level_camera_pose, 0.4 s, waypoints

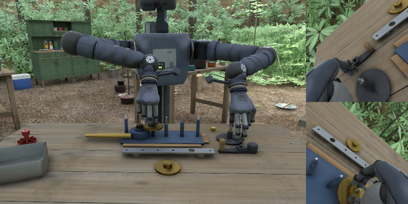R -3 295 781, 0 100 1, -4 1 -100, 16, tips 15 31 124, 24 63 125, 6 62 125, -10 40 64, -21 39 58. L 292 324 762, 0 100 1, 3 -1 100, 88, tips 15 5 124, 24 -98 125, 6 -98 125, -10 -40 66, -21 -39 60. Base. Camera 360, 0 27 96, 100 1 0
R499574445500600501496501400016t500500500i500500500m500500500r500500500l500500500 L573581441500600501503499600088t500500500i500500500m500500500r500500500l500500500 B500500500

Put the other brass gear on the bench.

R499569445500600501496501400000t502516495i498491497m500491497r500500495l501501497
